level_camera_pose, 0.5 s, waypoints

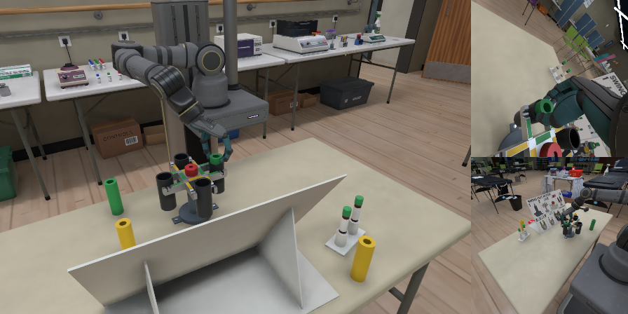R -53 384 680, 1 100 0, 95 -1 -30, 25, tips 12 19 104, 18 56 106, 3 57 105. Base. Camera 542, -1 49 87, 100 1 0
R487596420501600500595499470025t500500500i500500500m500500500 B500500500

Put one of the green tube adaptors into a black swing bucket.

R487596420501600500595499470030t500498500i500502500m500503500
